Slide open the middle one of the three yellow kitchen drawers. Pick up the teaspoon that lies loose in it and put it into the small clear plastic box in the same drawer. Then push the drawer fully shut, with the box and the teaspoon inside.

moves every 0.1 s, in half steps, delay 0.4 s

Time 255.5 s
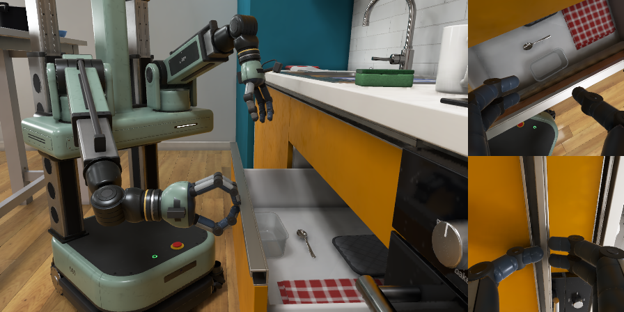C515 R496564401600500505500400500005t500488631i512510632m488510632e426554419 L519534478520595475458485410065t500542642i512459643m488459643e492484512

R401500497
R418500498
R434500497
R448500499
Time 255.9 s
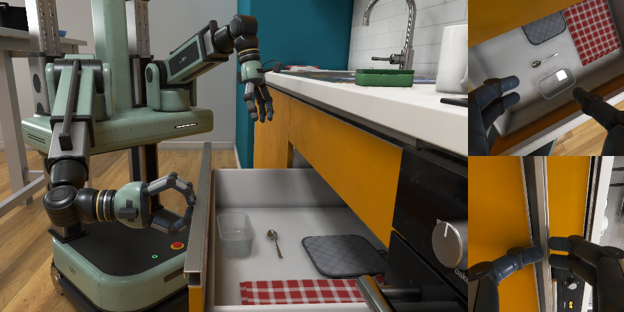C515 R478564400600500505500400500005t500488631i512510632m488510632e409554419 L519534478520595475458485410065t500542642i512459643m488459643e492484512

R458500498
R471500500
R484500501
hold
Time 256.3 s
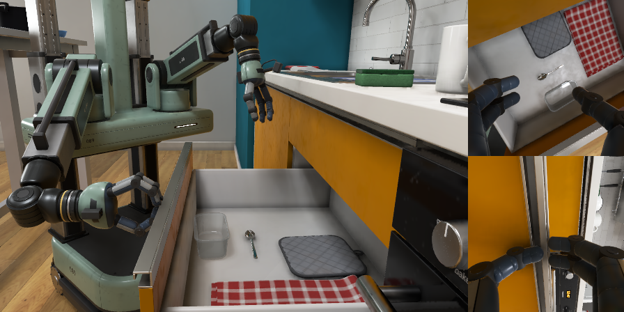C515 R464564400600500505500400500005t500488631i512510632m488510632e400554419 L519534478520595475458485410065t500542642i512459643m488459643e492484512

hold
hold
L497512490506512500500t500495495i500512488m500512488
L492526480513524500500t500489489
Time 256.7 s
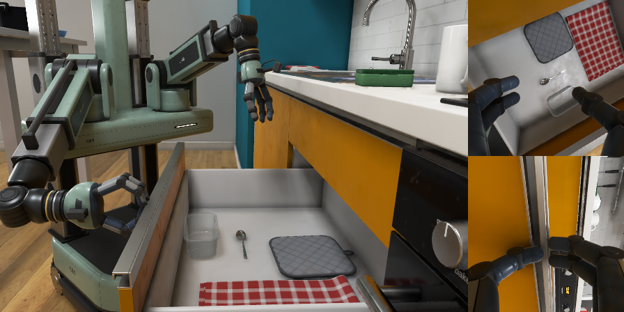C515 R460564399600500505500400500005t500488631i512510632m488510632e397554419 L519534478520595475458485410065t500542642i512459643m488459643e492484512

L485546465523540499500t500489489i500510490m500510490
L482560453527552500500i500508496m500508496
L479570446530560501500t500497497i500506499
L478574442531566505500t500498499i500505500m500505500
L476578442530568508500t500495500i500505500m500505500
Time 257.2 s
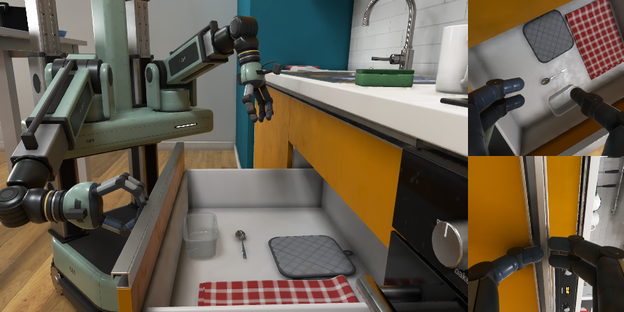C515 R460564399600500505500400500005t500488631i512510632m488510632e397554419 L518537476518596477451489413046t500534635i512471632m488470633e493486508

L476582442528568510500t500492500i500505500m500505500
L476592442527566513500t500495500m500505500
L479600444525564513500t500497500m500503500
L481612449521558513500t500497500
